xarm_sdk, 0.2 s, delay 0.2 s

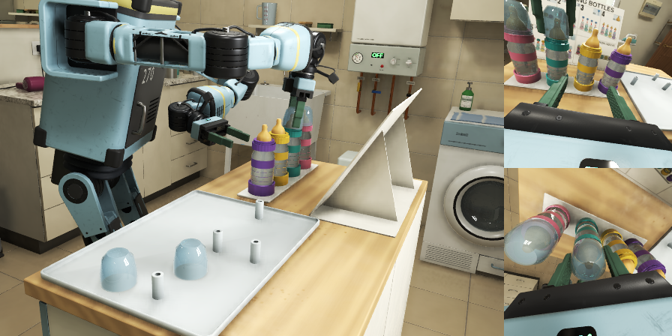R 509 -61 162, -12 -4 -99, 26 -97 1, 57. L 358 -91 103, 89 -43 -17, -44 -90 -1, 74. Base. Camera 509 -1300 416, -8 95 -31, 99 10 5
right.set_servo_cartesian([509.1, -61.3, 161.8, 179.4, 7.3, 14.7])
right.set_gripper_position(437)
left.set_servo_cartesian([358.0, -90.6, 103.4, -177.4, -80.0, -28.5])
left.set_gripper_position(571)
base.move(0.0, 0.0, 0.0)

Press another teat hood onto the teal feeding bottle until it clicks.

right.set_servo_cartesian([504.3, -63.0, 154.6, 179.1, 2.3, 14.7])
right.set_gripper_position(360)
left.set_servo_cartesian([358.2, -90.8, 103.1, -177.3, -80.0, -28.5])
base.move(0.2, 0.0, 0.0)
